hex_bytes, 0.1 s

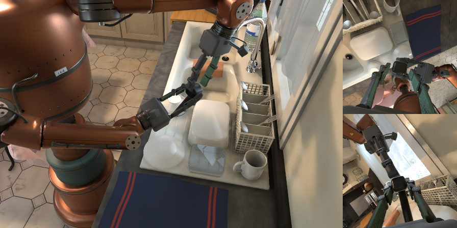R 71 602 672, 83 -18 52, 55 38 -75, 39. L 89 562 677, -31 94 -10, -69 -30 -66, 64. Camera 882, 0 73 69, 100 0 0

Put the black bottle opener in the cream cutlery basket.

800800800800800800C878078038548008008008A1
